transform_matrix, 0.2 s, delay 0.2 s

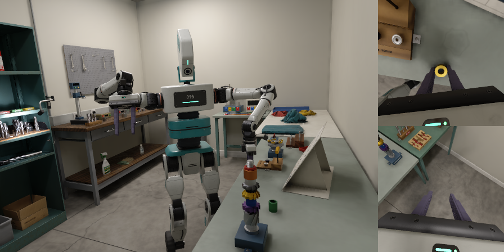R 570 -381 1120, 46 -7 -88, -14 -99 0, 56. L 437 252 796, 1 0 -100, 96 -28 0, 38. Base. Camera 1650 -304 1325, -97 18 -19, 20 98 -7
right matrix: 0.874 -0.142 0.465 0.570 -0.125 -0.990 -0.067 -0.381 0.469 0.000 -0.883 1.120; gripper: 0.056
left matrix: 0.280 0.960 0.005 0.437 0.960 -0.280 0.001 0.252 0.003 0.005 -1.000 0.796; gripper: 0.038
base: 0.000 0.000 0.000

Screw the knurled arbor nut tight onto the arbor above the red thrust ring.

right matrix: 0.874 -0.142 0.465 0.570 -0.125 -0.990 -0.067 -0.382 0.469 0.000 -0.883 1.120
left matrix: 0.219 0.976 0.007 0.450 0.976 -0.219 0.001 0.257 0.002 0.006 -1.000 0.854; gripper: 0.028
